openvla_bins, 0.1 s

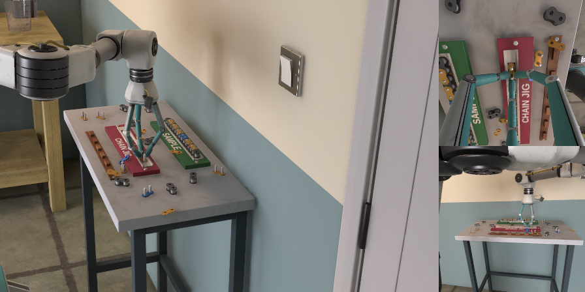R -205 16 1748, -3 91 40, -98 -11 17, 9, tips 0 -11 200, 10 6 200, -9 5 200. Base. Camera 756, 3 -91 -40

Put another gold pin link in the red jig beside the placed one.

127 124 126 129 131 127 28 128 128 128 128 128 128 128 128 128 128 128 128
